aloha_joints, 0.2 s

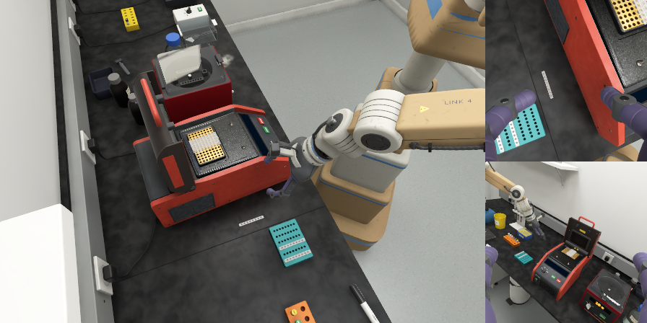R joints 127 74 -92 144 -16 17 -160, 261 -85 685, 19 96 -19, 97 -15 20, 126, tips 0 -74 146, 0 74 147. L joints 86 108 -112 111 -33 -13 -155, 291 597 261, 51 10 -85, 46 -87 17, 61, tips 0 41 145, 0 -37 146. Torso joints 752. Camera 202 936 878, 23 -48 -85, -91 -42 -1
[1.503, 1.892, -1.962, 1.930, -0.581, -0.219, -2.707, 0.48, 0.000, 0.041, 0.145, 0.000, -0.037, 0.146, 2.219, 1.295, -1.601, 2.510, -0.274, 0.304, -2.795, 1.00, 0.000, -0.074, 0.146, 0.000, 0.074, 0.147, 0.752]

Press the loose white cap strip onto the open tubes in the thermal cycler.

[1.443, 1.738, -2.181, 1.842, -0.304, -0.345, -2.651, 0.55, 0.000, 0.044, 0.145, 0.000, -0.044, 0.146, 2.218, 1.295, -1.601, 2.510, -0.274, 0.304, -2.795, 1.00, 0.000, -0.074, 0.146, 0.000, 0.074, 0.147, 0.752]
